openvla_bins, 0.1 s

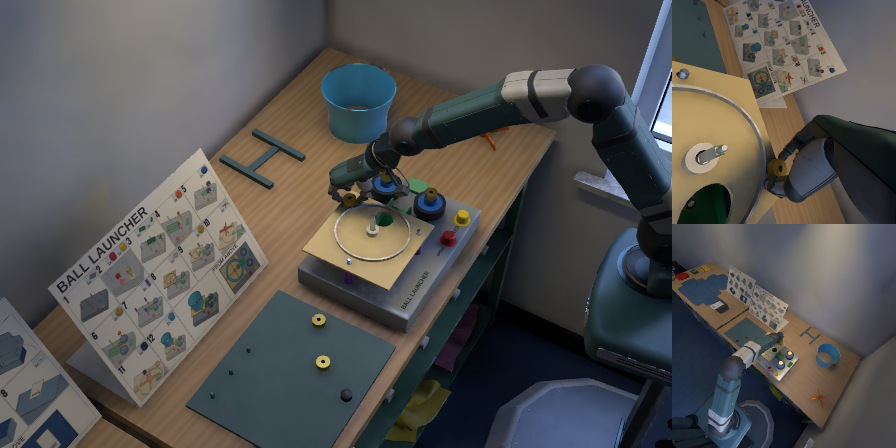R 27 -54 1784, 1 50 86, -100 -4 4, 16, tips 16 24 124, 15 66 125, 6 44 72. Base. Camera 2249, 0 -68 -74

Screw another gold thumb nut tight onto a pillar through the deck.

128 128 128 128 128 128 47 122 129 128 133 127 128 128 128 128 128 128 128
